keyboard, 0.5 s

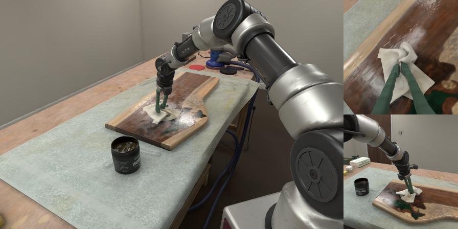R -51 510 913, -15 94 32, 90 0 43, 3. Camera 1483, 0 51 86, 100 -1 0

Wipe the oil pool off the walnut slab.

> d10 s46 x3
